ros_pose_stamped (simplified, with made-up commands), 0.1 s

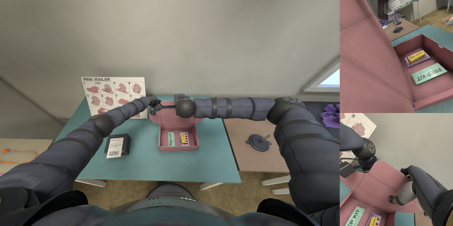R 540 -24 1028, 23 1 -97, 97 5 23, 56, tips 15 11 124, 21 83 126, 4 83 125, -13 83 121, -27 84 110. L 542 -8 864, -26 -18 -95, -8 98 -17, 26, tips 15 -26 125, 21 -68 125, 4 -68 125, -12 -68 122, -28 -70 109. Base. Head 2 52. Camera 126 3 1508, 62 2 -79, 3 -100 0
right_pose: {position: {x: 0.5395, y: -0.0241, z: 1.0284}, orientation: {x: 0.685, y: 0.720, z: 0.081, w: 0.080}}
right_gripper: {position: 0.0565}
right_thumb: {thumb_x: 0.0150, thumb_y: 0.0113, thumb_z: 0.1242}
right_index: {index_x: 0.0209, index_y: 0.0829, index_z: 0.1257}
right_middle: {middle_x: 0.0036, middle_y: 0.0827, middle_z: 0.1255}
right_ring: {ring_x: -0.0128, ring_y: 0.0830, ring_z: 0.1213}
right_little: {little_x: -0.0274, little_y: 0.0844, little_z: 0.1095}
left_pose: {position: {x: 0.5424, y: -0.0077, z: 0.8636}, orientation: {x: 0.027, y: -0.987, z: 0.090, w: 0.134}}
left_gripper: {position: 0.0263}
left_thumb: {thumb_x: 0.0152, thumb_y: -0.0263, thumb_z: 0.1246}
left_index: {index_x: 0.0212, index_y: -0.0675, index_z: 0.1254}
left_middle: {middle_x: 0.0041, middle_y: -0.0677, middle_z: 0.1254}
left_ring: {ring_x: -0.0123, ring_y: -0.0681, ring_z: 0.1218}
left_little: {little_x: -0.0280, little_y: -0.0704, little_z: 0.1091}
base: {forward: 0.0000, left: 0.0000, turn_left: 0.000}
head: {pan: 0.034, tilt: 0.906}

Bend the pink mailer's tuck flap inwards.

right_pose: {position: {x: 0.5465, y: -0.0229, z: 1.0215}, orientation: {x: 0.666, y: 0.704, z: 0.177, w: 0.172}}
right_gripper: {position: 0.0561}
right_thumb: {thumb_x: 0.0151, thumb_y: 0.0119, thumb_z: 0.1242}
right_index: {index_x: 0.0210, index_y: 0.0827, index_z: 0.1257}
right_middle: {middle_x: 0.0036, middle_y: 0.0825, middle_z: 0.1255}
right_ring: {ring_x: -0.0128, ring_y: 0.0829, ring_z: 0.1213}
right_little: {little_x: -0.0276, little_y: 0.0853, little_z: 0.1094}
left_pose: {position: {x: 0.5420, y: -0.0077, z: 0.8637}, orientation: {x: 0.027, y: -0.987, z: 0.090, w: 0.134}}
left_gripper: {position: 0.0262}
left_thumb: {thumb_x: 0.0150, thumb_y: -0.0264, thumb_z: 0.1246}
left_middle: {middle_x: 0.0041, middle_y: -0.0676, middle_z: 0.1255}
left_ring: {ring_x: -0.0123, ring_y: -0.0680, ring_z: 0.1218}
left_little: {little_x: -0.0279, little_y: -0.0702, little_z: 0.1091}
base: {forward: 0.0001, left: 0.0000, turn_left: 0.000}
head: {pan: 0.032, tilt: 0.906}
